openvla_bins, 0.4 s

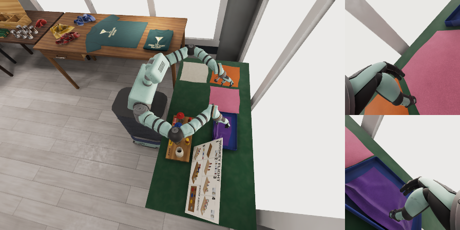R 359 72 1137, 5 48 87, 95 24 -19, 50, tips 12 8 104, 18 71 106, 3 71 105. L 460 -249 1333, 11 49 87, -97 -13 19, 53, tips 12 -6 104, 18 -72 106, 3 -72 106. Base. Camera 1129, -6 -48 -87

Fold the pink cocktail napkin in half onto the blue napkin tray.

149 78 157 127 128 117 164 128 128 128 128 128 128 128 128 128 129 130 129 128 128 128 169 128 128 128 128 128 128 128 128 128 128 128 128
